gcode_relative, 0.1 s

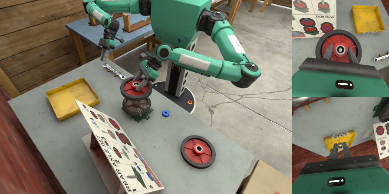R 550 -228 163, 62 10 -78, 12 97 23, 18. L 641 101 199, 56 -36 -75, -54 -84 0, 47. Base. Camera 1112 488 764, -56 -39 -73, -59 81 2

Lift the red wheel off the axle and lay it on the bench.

T1 G91 G1 X0.0 Y0.0 Z0.0 A0.0 B0.0 C0.0 S0.1
T2 G91 G1 X3.7 Y6.6 Z19.3 A0.2 B-0.1 C1.0 S36.9
